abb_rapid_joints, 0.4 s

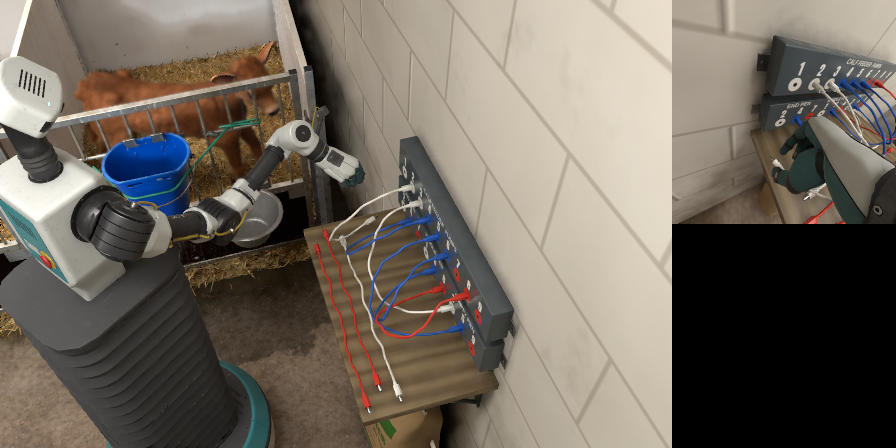R joints 43 -9 61 -47 -82 91, 647 -258 147, 35 -2 -94, 13 -99 7, 10, tips 15 29 124, 15 65 126, 7 44 74, -10 40 66, -21 39 59. Torso joints 427. Base. Camera -338 -1050 1350, 50 45 -74, 62 -79 -5
MoveAbsJ [42.9,-8.8,60.6,-46.6,-82.0,91.1], vmax, fine, tool0;
g_MoveTo 10.3;
Set_thumb [14.6,28.9,124.4];
Set_index [14.9,64.9,125.5];
Set_middle [6.6,43.6,74.0];
Set_ring [-9.9,40.5,65.8];
Set_little [-21.5,39.2,59.3];
Set_torso [426.8];
Set_base [0.0,0.0,0.0];

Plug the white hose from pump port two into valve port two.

MoveAbsJ [38.0,-8.2,57.3,-52.0,-75.9,115.0], vmax, fine, tool0;
g_MoveTo 10.6;
Set_thumb [14.3,28.4,124.3];
Set_index [14.8,64.7,125.5];
Set_middle [6.6,44.0,73.4];
Set_ring [-10.0,40.5,65.6];
Set_little [-21.5,39.2,59.0];
Set_base [-0.1,-0.1,0.0];
